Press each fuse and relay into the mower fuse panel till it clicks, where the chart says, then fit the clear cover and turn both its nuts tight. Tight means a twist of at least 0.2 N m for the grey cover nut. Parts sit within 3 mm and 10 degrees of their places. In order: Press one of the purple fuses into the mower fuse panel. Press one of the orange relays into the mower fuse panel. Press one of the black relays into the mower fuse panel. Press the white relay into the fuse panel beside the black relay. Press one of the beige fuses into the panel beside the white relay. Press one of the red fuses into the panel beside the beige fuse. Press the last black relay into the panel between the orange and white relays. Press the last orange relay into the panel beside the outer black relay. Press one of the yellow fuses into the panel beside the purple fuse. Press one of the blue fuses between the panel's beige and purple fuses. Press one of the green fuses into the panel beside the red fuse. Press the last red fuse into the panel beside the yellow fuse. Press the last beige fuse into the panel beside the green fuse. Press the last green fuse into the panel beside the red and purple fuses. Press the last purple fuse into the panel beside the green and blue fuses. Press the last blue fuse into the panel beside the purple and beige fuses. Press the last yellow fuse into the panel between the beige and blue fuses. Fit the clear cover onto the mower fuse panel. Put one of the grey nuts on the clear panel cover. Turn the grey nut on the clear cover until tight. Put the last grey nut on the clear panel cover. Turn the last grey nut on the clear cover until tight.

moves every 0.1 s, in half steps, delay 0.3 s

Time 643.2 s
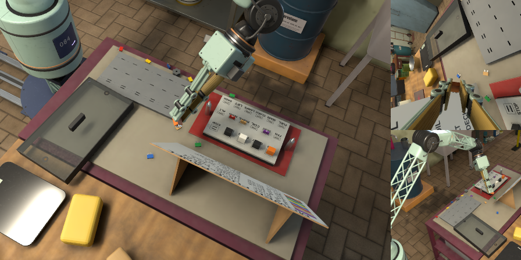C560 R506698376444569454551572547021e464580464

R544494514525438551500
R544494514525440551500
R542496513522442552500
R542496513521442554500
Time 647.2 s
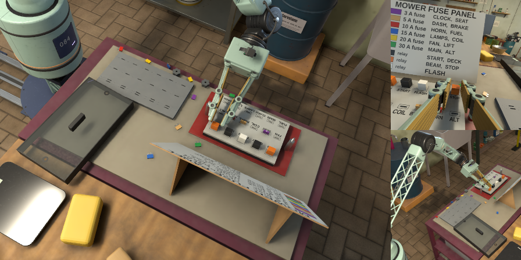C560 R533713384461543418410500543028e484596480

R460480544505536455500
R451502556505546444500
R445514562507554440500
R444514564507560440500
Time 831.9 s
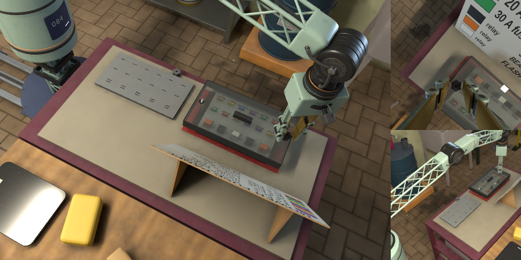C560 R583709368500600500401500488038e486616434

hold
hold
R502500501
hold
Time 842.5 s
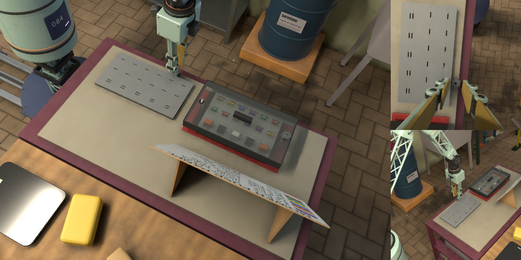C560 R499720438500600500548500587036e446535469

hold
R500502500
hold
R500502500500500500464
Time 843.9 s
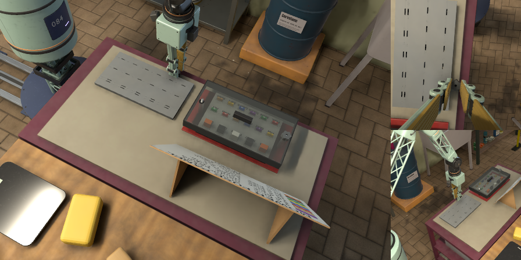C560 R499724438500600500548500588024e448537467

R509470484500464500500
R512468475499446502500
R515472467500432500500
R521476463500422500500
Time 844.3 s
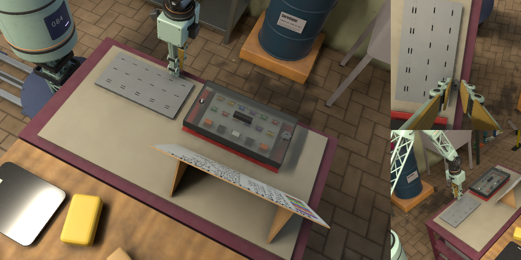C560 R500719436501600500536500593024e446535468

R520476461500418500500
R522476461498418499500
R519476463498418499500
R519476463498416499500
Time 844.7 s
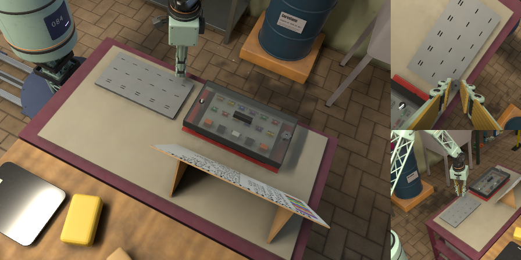C560 R503714430500600501491499600024e444534467

R519476463498416499500
R520476461498416499500
R519476463500418500500
R522476461500418500500
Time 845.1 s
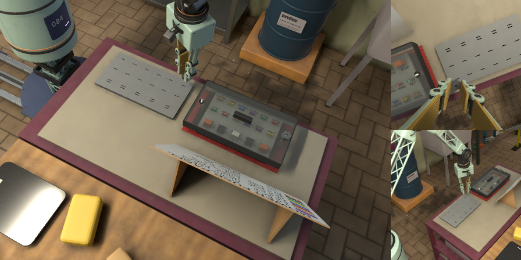C560 R508708421500600501431499572024e443535463

R519478463499418497500
R519478463499418497500
R519476463498418499500
R520476461498418499500
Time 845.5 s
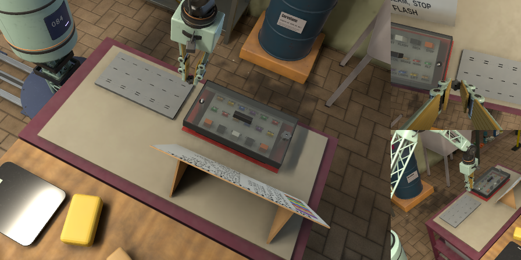C560 R512704413499600501402499521024e443536461

R519478463498420499500
R517484468500430500500
R514492476500442500500
R509500482498462499500
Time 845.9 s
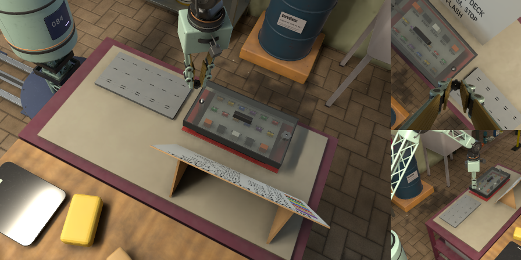C560 R516699405500600500407500463024e443538458

R504504491499480497500
R502504496499492497500
hold
hold
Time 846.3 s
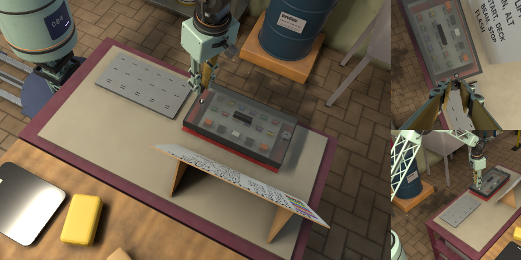C560 R518698401500600500422500437024e444540456

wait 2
R503504499
R504508495
R507510494
R507508494
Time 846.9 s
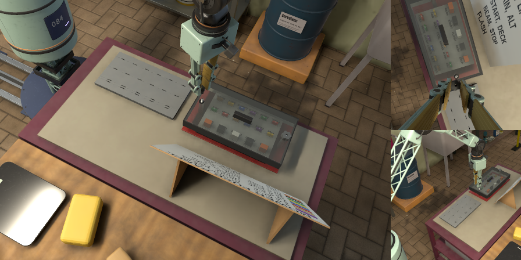C560 R518698401500600500423500436024e444540456

R507506494
R505508493
R505508493
R507510494
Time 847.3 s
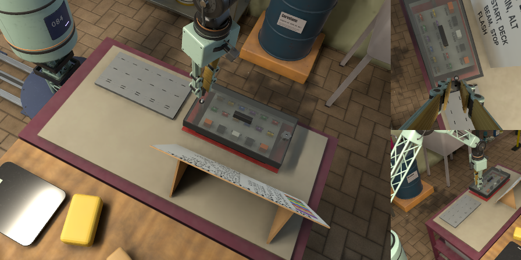C560 R519700400500600500423500436024e446542455

R506510496
R503512497
R500510500
R500508500
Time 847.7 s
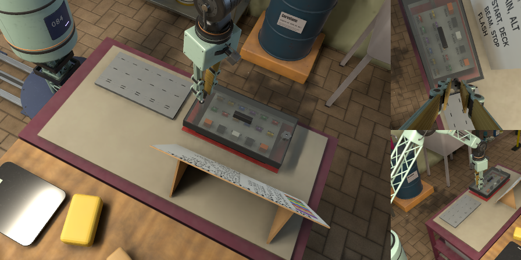C560 R520702399500600500423500436024e447543453

R500510500
R500510500
R500512500
R500512500
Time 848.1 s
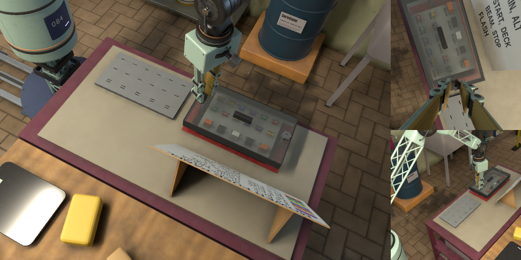C560 R520704399500600500423500436024e448544453

R500510500
R500506500
R500502500
hold
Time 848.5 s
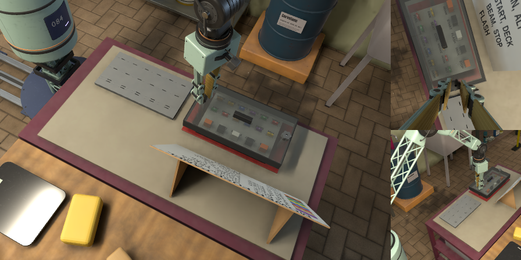C560 R520706399500600500423500436024e448545452

hold
R500502500500534500500
R500502500500570500500
R500504500500586500500
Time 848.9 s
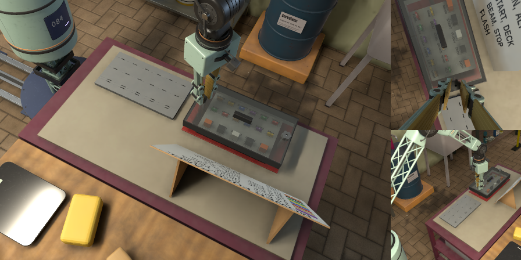C560 R520707399500600500423500436024e449545452

R500504500500588500500
R500504500500588500500
R500504500500588500500
R500504500500586500500
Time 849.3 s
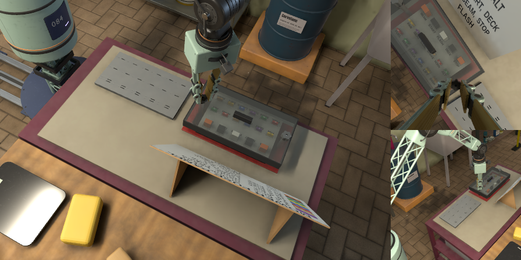C560 R520707399500600500403500478024e449545452

R500504500500586500500
R500504500500586500500
R500504500500588500500
R500504500500588500500
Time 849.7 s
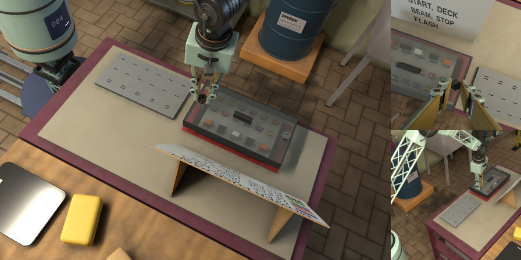C560 R520707399500600500408500539024e448545452

R502504501500588500500
R502504501500588500500
R502504501500588500500
R502504501500586500500
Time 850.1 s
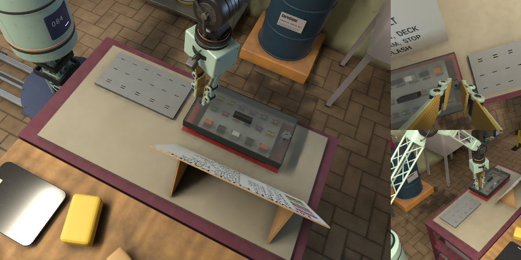C560 R520707399500600500448500586024e448545452

R502504501500586500500
R502504501500586500500
R502504501500588500500
R502504501500586500500
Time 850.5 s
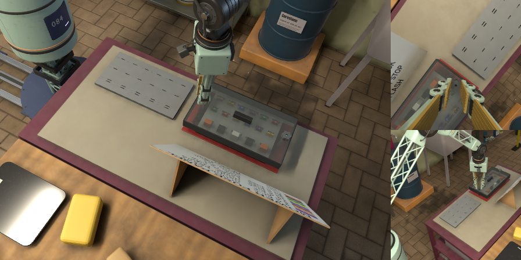C560 R520707399500600500508500600024e448545452

R502504501501584498500
R502504501500584500500
R503504499500584500500
R503504499501584498500
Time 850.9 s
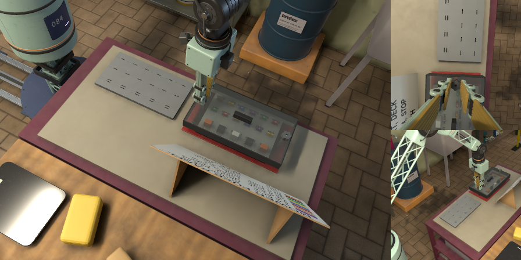C560 R520707399500600500564500577024e448545452

R503504499500586500500
R503504499500586500500
R503504499501586498500
R503504499500588500500
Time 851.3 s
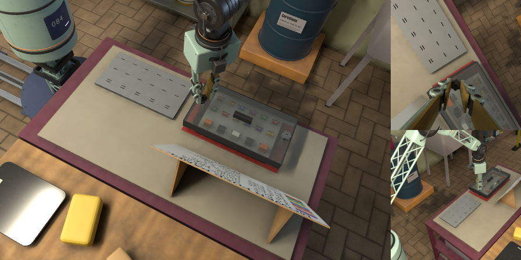C560 R520707399500600500596500527024e449545452

R503504499500588500500
R503504499500588500500
R503504499500588500500
R501504498500588500500
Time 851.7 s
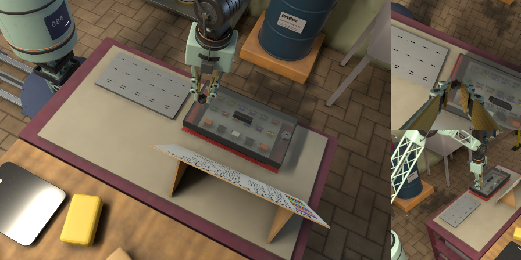C560 R520707399500600500594500466024e449545452

R501504498500586500500
R501504498500588500500
R501504498500588500500
R501504498500588500500
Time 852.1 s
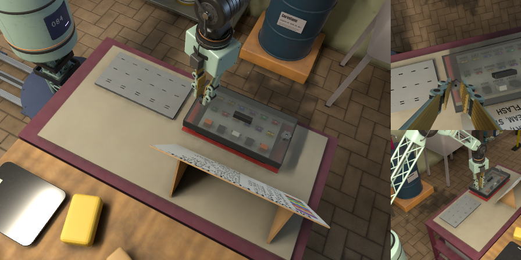C560 R520707399500600500556500417024e449545452

R501504498500588500500
R501504498500588500500
R501504498500574500514
R501504498500542500500
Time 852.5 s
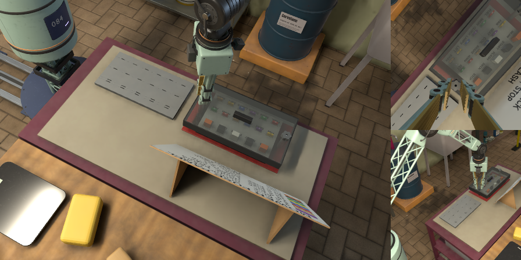C560 R520707399500600500497500400024e449545452

hold
hold
hold
hold
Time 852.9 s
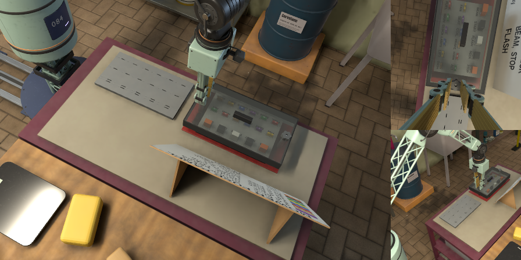C560 R520707399500600500456500410032e449546452

R500500500500488500500
R499500502500456500500
R500500500500426500500
R500502500500414500500
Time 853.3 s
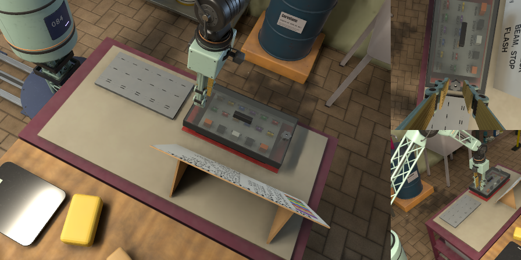C560 R520707398500600500459500409039e449546452

R500502500500414500500
R500502500500414500500
R500502500500414500500
R500502500500414500500
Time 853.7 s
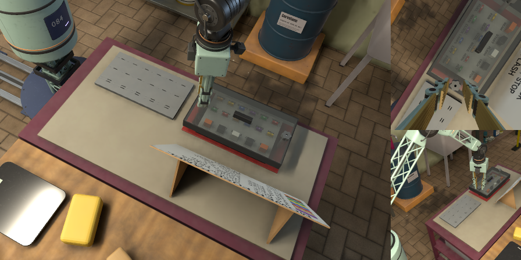C560 R520708399500600500514500401039e449546452

R499502502500414500500
R500500500500414500500
R500502500500414500500
R500502500500414500500
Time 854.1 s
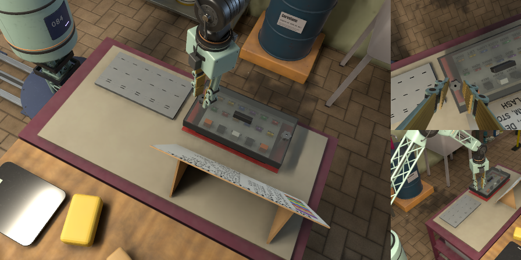C560 R520708399500600500569500427039e449546452

R500502500500414500500
R500502500500414500500
R500502500500414500500
R498502499500414500500
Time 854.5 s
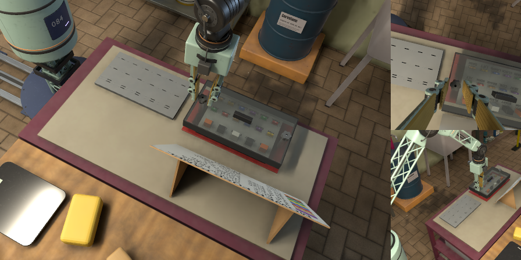C560 R520708399500600500598500481039e449546452

R498500499500414500500
R500500500500416500500
R502500501500414500500
R500500500500414500500
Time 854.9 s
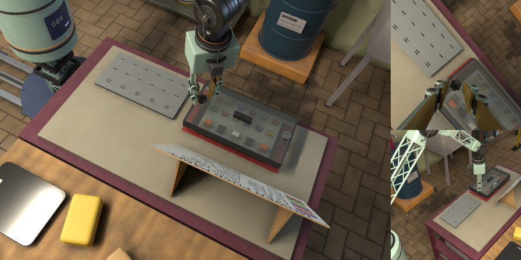C560 R520709399500600500591500542039e449546452

R500500500500414500500
R499500502500414500500
R500500500500414500500
R500500500500414500500
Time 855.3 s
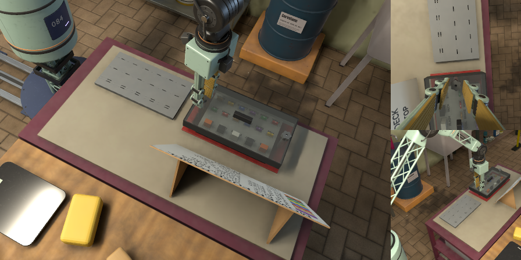C560 R520708399500600500550500587039e449546452

R500500500500414500500
R500500500500414500500
R500500500500414500500
R500500500500414500500
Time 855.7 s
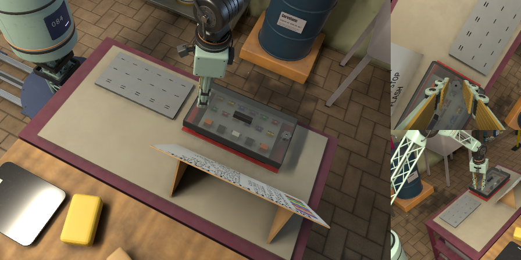C560 R520708399500600500490500600039e449546452

R500500500500414500500
R500500500500414500500
R500500500500416500500
R500500500500414500500
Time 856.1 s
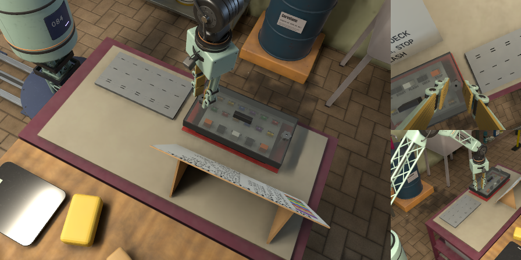C560 R520708399500600500434500575039e449546452

R500500500500414500500
R500500500500414500500
R500500500500432500500
R500500500500466500500
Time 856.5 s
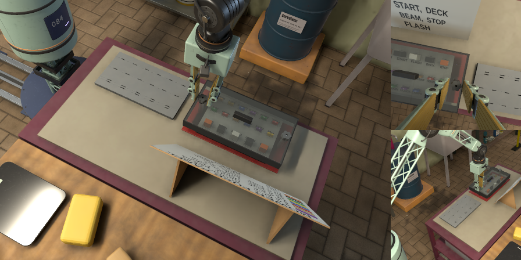C560 R520708399500600500403499523039e449546452

hold
hold
R500500500500502500461
hold
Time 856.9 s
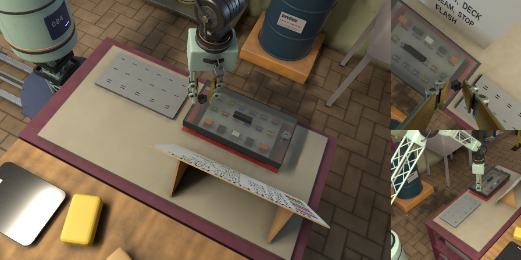C560 R520708399499600500400499492039e449546452

hold
hold
hold
hold
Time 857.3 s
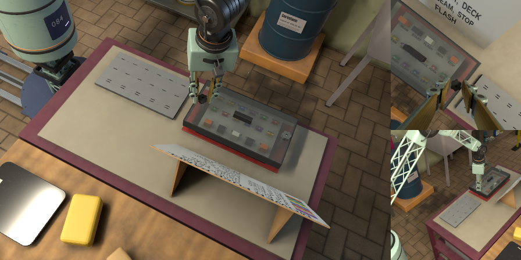C560 R520708399499600500400499493025e449546452

R501500498500504500500
R501500498500534500500
R501500498500566500500
R501500498500584500500
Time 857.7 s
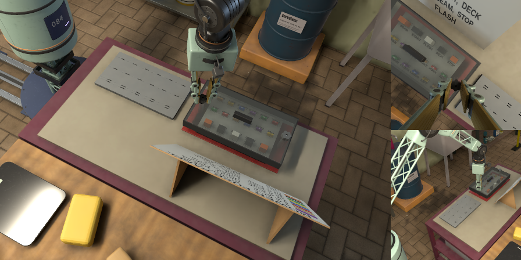C560 R520708399499600500400499494025e449546452

R500500500500586500500
R500500500500588500500
R500500500500588500500
R501500498500586500500
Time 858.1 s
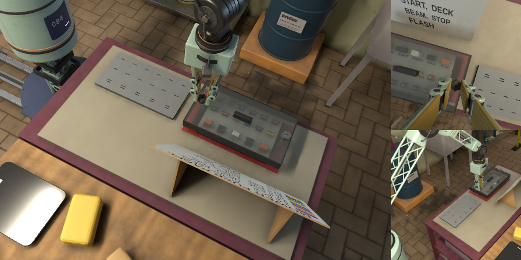C560 R520708399500600501411500545025e449546452

R501500498500586500500
R500500500500586500500
R500500500500586500500
R500500500500586500500
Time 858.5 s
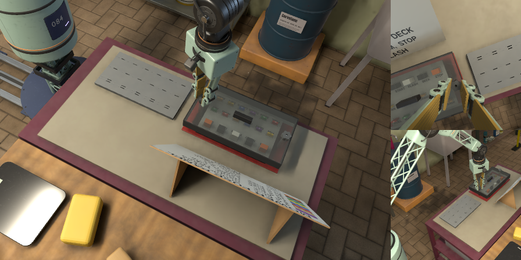C560 R520708399500600501454500589025e449546451

R500500500500586500500
R500500500500586500500
R500500500500586500500
R500500500500586500500
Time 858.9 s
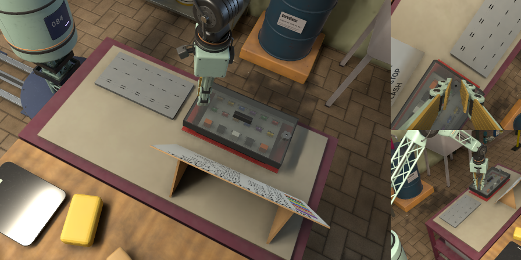C560 R520708399500600500514500599025e449546452

R500500500500586500500
R500500500500586500500
R500500500500586500500
R500500500500586500500
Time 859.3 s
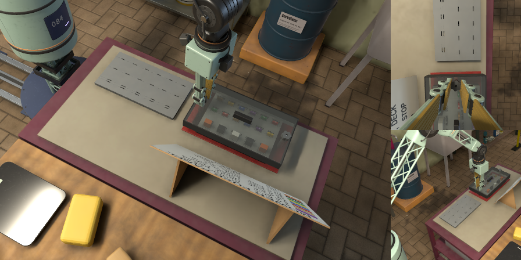C560 R520709399500600500569500572025e449546452

R500500500500586500500
R500500500500586500500
R500500500500586500500
R502500501500586500500
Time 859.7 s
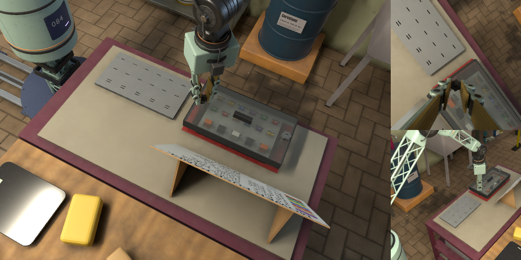C560 R520709399500600500598500519025e449546452

R502500501500586500500
R502500501500586500500
R500500500500586500500
R500500500500586500500
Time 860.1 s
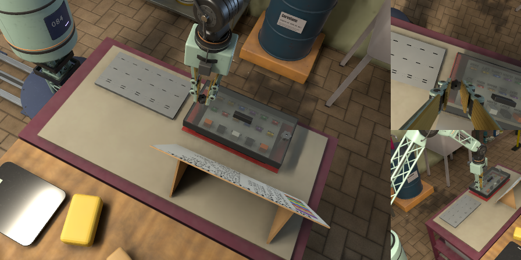C560 R520709399500600499591500458025e449546452

R502500501500588500500
R502500501500586500500
R502500501501586498500
R501500498501586498500
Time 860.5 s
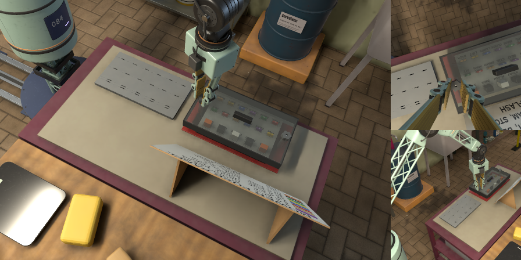C560 R520709399500600500550500413025e449546452

R503500499500586500500
R503500499501586498500
R502500501501576498514
R503500499500546500500
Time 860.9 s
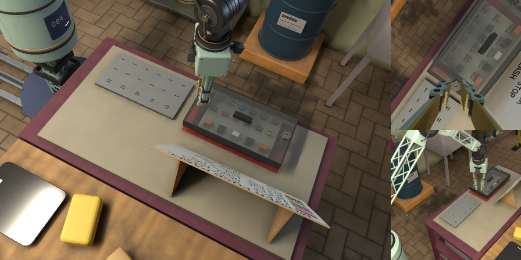C560 R520709399499600500490500400025e450546452

hold
hold
R498500499501488498500
R498500499501458498500
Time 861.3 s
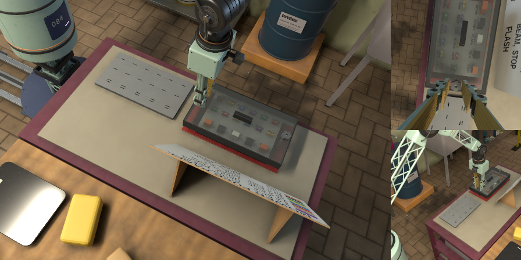C560 R521709399499600500456499410039e450546452

R500500500500430500500
R500500500500416500500
R499500502500414500500
R498500499500414500500
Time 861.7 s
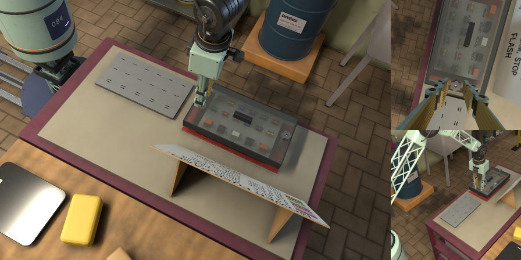C560 R520709399500600500481500402039e449546452

R502500501500414500500
R502500501500414500500
R500500500500414500500
R500500500500414500500
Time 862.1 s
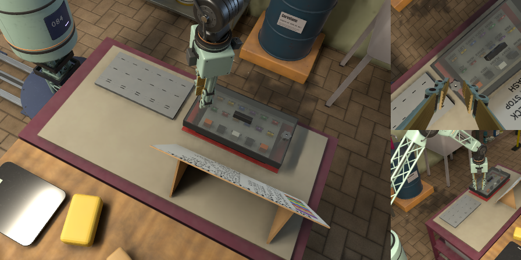C560 R520709399500600500534500406039e449546452

R500500500500414500500
R500500500500414500500
R500500500500414500500
R500500500500414500500
